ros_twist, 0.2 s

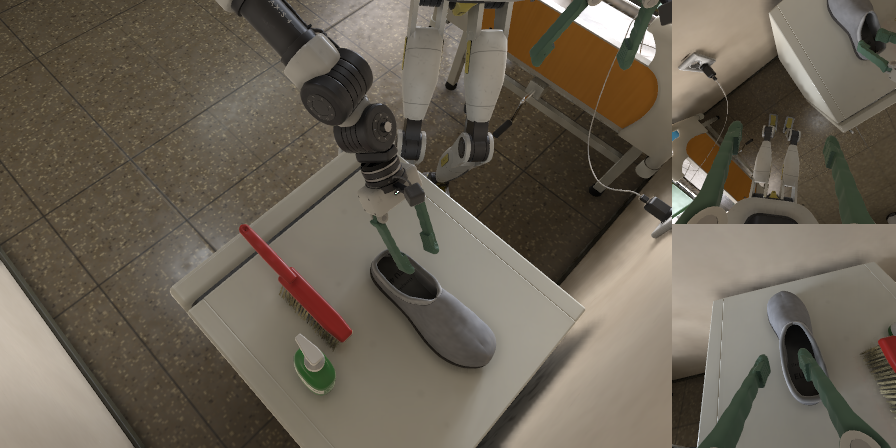R 673 -196 89, 51 43 -74, 64 -76 0, 45. L 432 32 327, 0 0 -100, 0 -100 0, 124. Camera 1005 -359 857, -45 2 -89, -1 100 3

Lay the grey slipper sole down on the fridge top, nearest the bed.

right_twist: {linear: {x: 0.068, y: 0.057, z: -0.101}, angular: {x: 0.00, y: 0.00, z: 0.00}}
right_gripper: {position: 0.045}
left_twist: {linear: {x: 0.000, y: 0.000, z: 0.000}, angular: {x: 0.00, y: 0.00, z: 0.00}}
left_gripper: {position: 0.124}
